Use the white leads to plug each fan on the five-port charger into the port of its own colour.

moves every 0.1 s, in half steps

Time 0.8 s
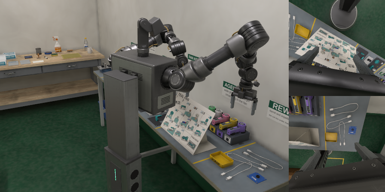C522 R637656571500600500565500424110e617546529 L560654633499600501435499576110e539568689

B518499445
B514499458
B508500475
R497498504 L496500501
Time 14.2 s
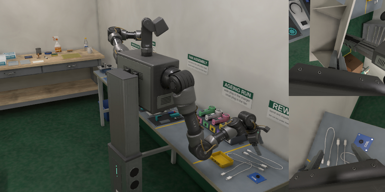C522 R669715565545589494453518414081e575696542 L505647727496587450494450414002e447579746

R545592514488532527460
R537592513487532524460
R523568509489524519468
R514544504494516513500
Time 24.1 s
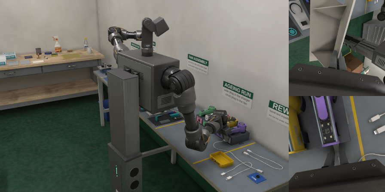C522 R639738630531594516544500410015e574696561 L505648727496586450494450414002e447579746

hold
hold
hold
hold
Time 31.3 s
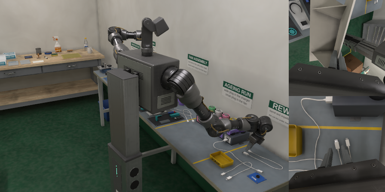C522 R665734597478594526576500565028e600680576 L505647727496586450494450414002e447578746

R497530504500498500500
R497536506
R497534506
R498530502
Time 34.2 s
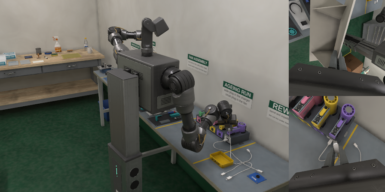C522 R637713620533588533590480462015e569698562 L505647727496587450494450414002e447579746

R411530559508554527500e560486442
R440526583511564524500
R470544585509566519500
R488570573506560517500
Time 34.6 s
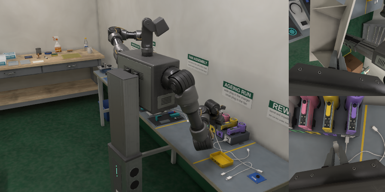C522 R626722636532591524566496425015e582694558 L505647727496587450494450414002e447579746

R494580558502550514500
R498576542499540510500
R506556527497526506500
R514538518499514504500
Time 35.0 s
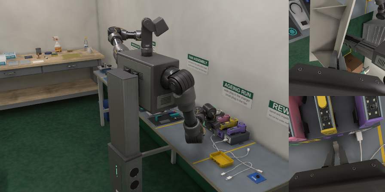C522 R626736645531594515545500411015e574694574 L505647727496587450494450414002e447579746

R513518510
hold
R502500498
hold
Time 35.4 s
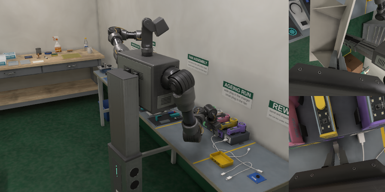C522 R627738646531594515544500410015e571694578 L505647727496586450494450414002e447579746

hold
hold
R500500500
hold
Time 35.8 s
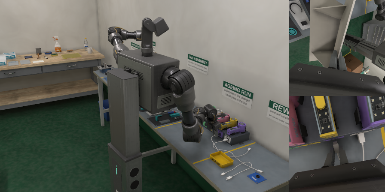C522 R627738646531594515544500410015e571694578 L505647727496586450494450414002e447579746

hold
hold
R504500501
R508500503
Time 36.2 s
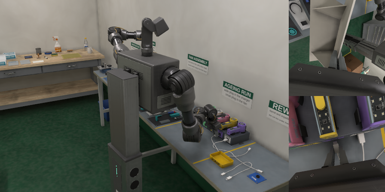C522 R627738646531594515544500410015e571694578 L505647727496587450494450414002e447579746

R508498503
R506498503
R506500501
R506500501
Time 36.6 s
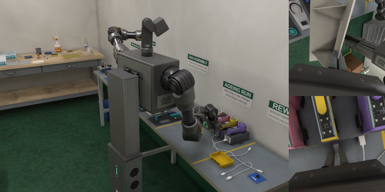C522 R629738647530594515544500410015e571693579 L505647727496587450494450414002e447579746

R508500503
R511500506
R515500506
R519500509
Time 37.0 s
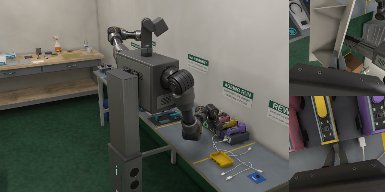C522 R630738647529594515544500410015e571693581 L504647726496587450494450414002e447579746

R521500509500502498500
R523500511
R521500509
hold
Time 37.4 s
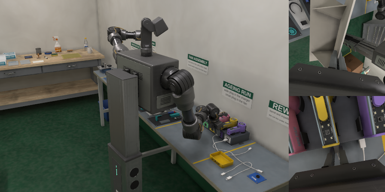C522 R631738648529595514543500410015e572692582 L504647726496587450494450414002e447579746

hold
hold
hold
R510500503
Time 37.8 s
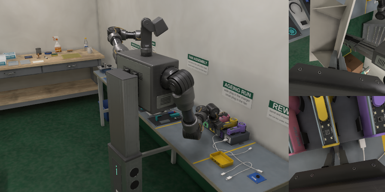C522 R631738648529595514543500410015e572692583 L504647726496587450494450414002e447579746

R502500500
R500500500
R498500498
R498500498
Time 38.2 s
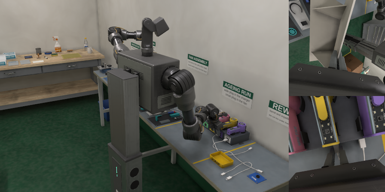C522 R631738648531594515543500410015e572693581 L505647727496586450494450414002e447579746

hold
hold
R498500498500500500513
hold
hold
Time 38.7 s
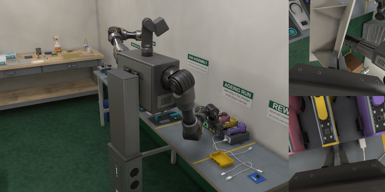C522 R631738647531594515543500410023e571693581 L505647727496586450494450414002e447579746

hold
R498496498500500500497
R493478495
R489454488502500498500
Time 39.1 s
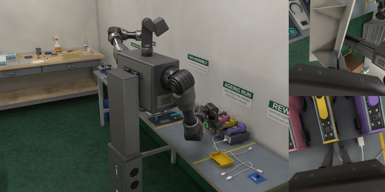C522 R629735647531594515543500410025e573693579 L505648727496586450494450414002e447579746

R505426478507496491500
R526404471514494484500
R547394462517494482500
R563398452515494482500
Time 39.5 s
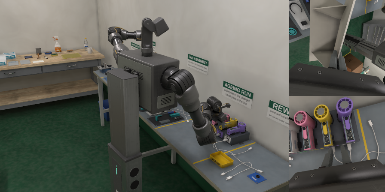C522 R636714640541588525547504412025e588690566 L505647727496587450494450414002e447579746

R578426442508492485500
R596454430503492490500
R601486425497494496500
R601516423492494499500
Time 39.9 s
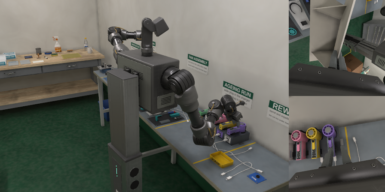C522 R656707625544585529552502415025e585692565 L505647727496587450494450414002e447579746

R590550429489494505500
R573578441486496512500
R557596455486496516500e510476564
R543598467488496517500
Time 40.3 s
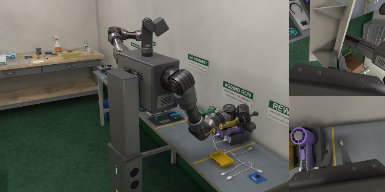C522 R671723614534591523556500417025e582689581 L505647727496587450494450414002e447579746

R527580477490496515500
R516554484493498509500
R509526491
R501508496500500502500
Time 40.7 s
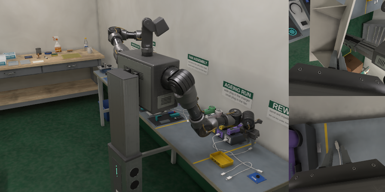C522 R674733611529594519557500418025e585686585 L505647727496587450494450414002e447579746

R498500500
R500500500
R502504500
R504518501500498500500
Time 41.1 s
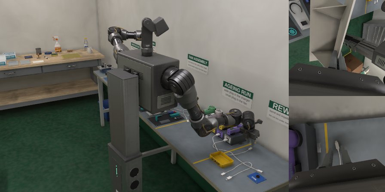C522 R674734611528594520557500418025e586686585 L505647727496586450494450414002e447578746

R504532503500496500500
R503536504500494500500
R501534504
R500530500
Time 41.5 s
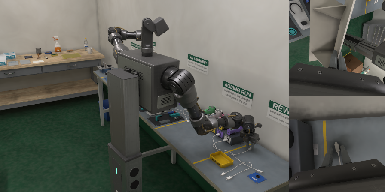C522 R675742612527594520560500420025e586685588 L505647727496587450494450414002e447578746

R500524498
R500512498
hold
R500502500
R500502500500500500475
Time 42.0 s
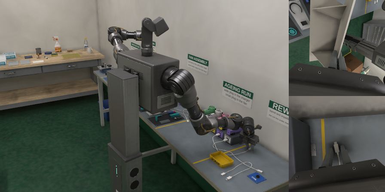C522 R675744612527594520559500420025e586684588 L505647727496587450494450414002e447578746

hold
hold
hold
hold
hold
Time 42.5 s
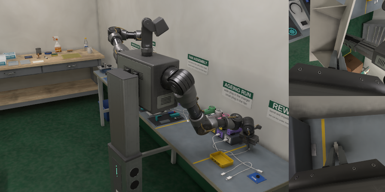C522 R675744612527594520559500420012e586684588 L505647727496587450494450414002e447578746

R500480498
R500454500500500498500
R497422506503502492500
R492400511506502487500
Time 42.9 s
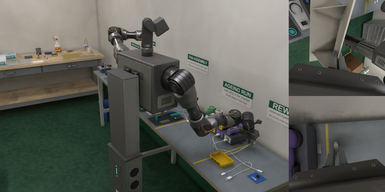C522 R675732613531592521559499419012e584686587 L505647727496586450494450414002e447579746

R488384517508502483500
R483384520508504483500
R460418531508504489500
R432464537504504497500
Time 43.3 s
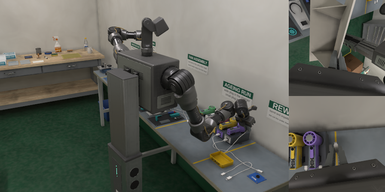C522 R667712619541588525556497417012e584689577 L505647727496586450494450414002e447578746

R407506530497504504500
R391532518493502509500
R382544510492502513500e513506419
R384544511494504513500e519498436
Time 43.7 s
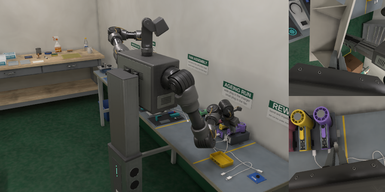C522 R644718623537591520554496416012e585692560 L505647727496587450494450414002e447579746

R411540518496512516500
R448532527498520514500
R488522529499518510500
R511514522499510506500
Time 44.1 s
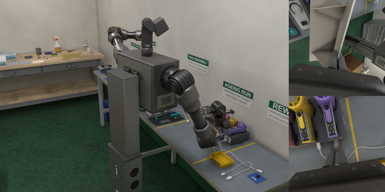C522 R635724628531594514544499410012e588691559 L505648727496587450494450414002e447578746

R513506510502504502500
hold
hold
hold
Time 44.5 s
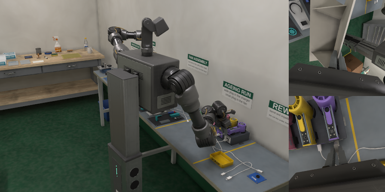C522 R637724629531594515543500410012e587691562 L505647727496587450494450414002e447578746

hold
hold
R502500500
R502500500
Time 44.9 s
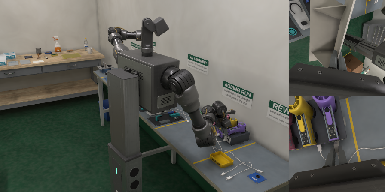C522 R637724629531594515543500410012e587691562 L505648727496586450494450414002e447578746

R502498500
hold
hold
hold
R502502500
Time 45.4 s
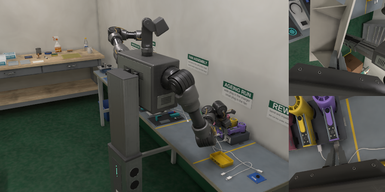C522 R637724629531594515544500410012e587691562 L505647727496586450494450414002e447578746

R506502501
R506502503
R506500503
R506502503
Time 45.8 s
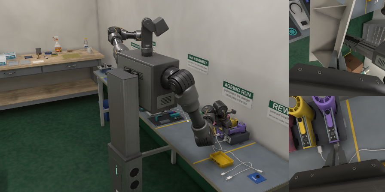C522 R638724630531594515544500410012e586691564 L505647727496587450494450414002e447578746

R508502503
R510502503
R512502504
R515502506
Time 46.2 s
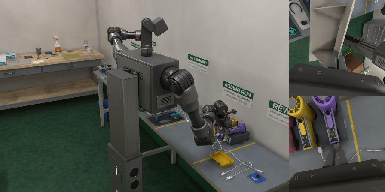C522 R639724630530594515544500410012e586691565 L504647727496587450494450414002e447578746

R519502507
R523502509
R525502509
R523502509
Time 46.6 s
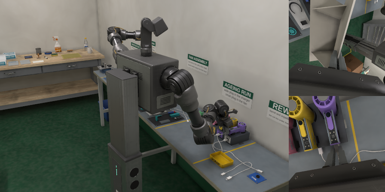C522 R640724631529595514543500410012e586691567 L504647726497587450494450414002e447578746

hold
hold
hold
R512502504
R504502499
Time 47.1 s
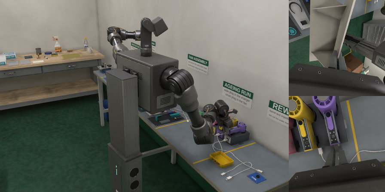C522 R640724630530594514543500410012e586691567 L504647726497587450494450414002e447579746

R498502498
R493502495
hold
hold
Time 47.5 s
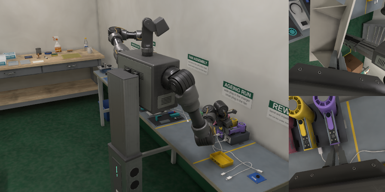C522 R639724630531594515544500410012e586691565 L505647727496586450494450414002e447578746

hold
hold
R500500500500500500500
hold
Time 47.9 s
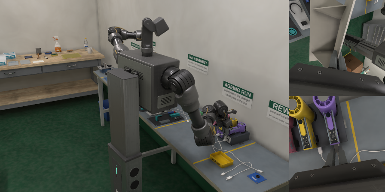C522 R639724630531594515544500410012e586691565 L505647727496587450494450414002e447578746

hold
hold
R500500498500500500513
hold
hold
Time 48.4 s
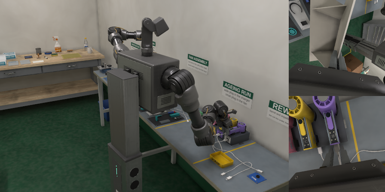C522 R639724630531594515544500410025e586691565 L505647727496586450494450414002e447578746

hold
R500498500
R490482497
R482464487502502498500
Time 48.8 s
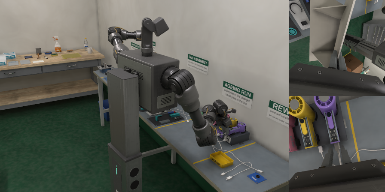C522 R638722630532594515543500410025e588691563 L505648727496586450494450414002e447578746

R491460458503502490500
R506464424504500484500
R516470397502500484500
R521474386498502488500e519476390
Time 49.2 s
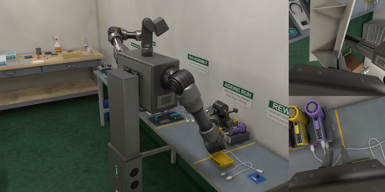C522 R639715612542589516542497410025e595687543 L505647727496586450494450414002e447579746

R524478382493502489500
R524478380491502491500
R524478378491504491500
R524478378491504491500
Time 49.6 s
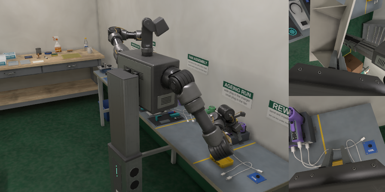C522 R645710586548587510540489409025e595681521 L505648727496586450494450414002e447578746

R524478380491502491500e458490426
R524478384491502491500e437506443
R519484406493504491500e438514465
R513488433495504493500e452514483
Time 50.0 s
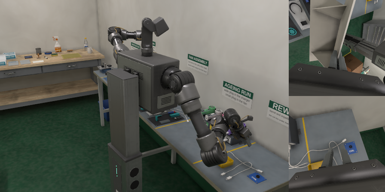C522 R649705564554584506538482409025e584682509 L505647727496587450494450414002e447579746

R509494463
R504500486
hold
hold
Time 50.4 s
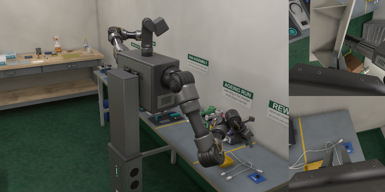C522 R650705561554584504537481409025e580683508 L505647727496586450494450414002e447578746

hold
B500500502
B500500507
B500500514
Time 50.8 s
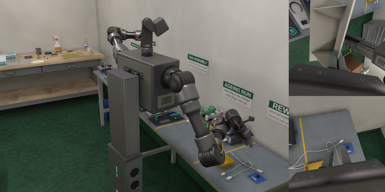C522 R650705563554584505538481410025e581683509 L503647727497587450495450414002e446578746

B500500520
B500500526
R500500502 L498498500 B500500532
L498498500 B500500537
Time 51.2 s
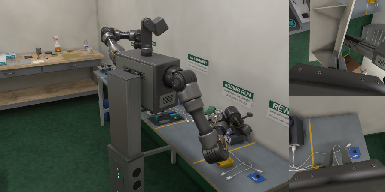C522 R652705576554584510546481413025e588683516 L492647727501587450502450414002e435578741

L498498500 B500500542
B500500547
L498498499 B500500552
B500500557
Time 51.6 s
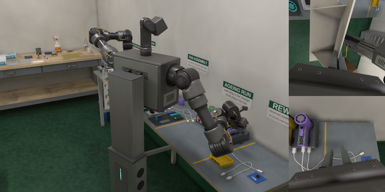C522 R654705600552584518558481421025e598683530 L472647725509587451515450415002e415579731

B500500561
R499500502500498500500 B500500566
B500500569
B500500573
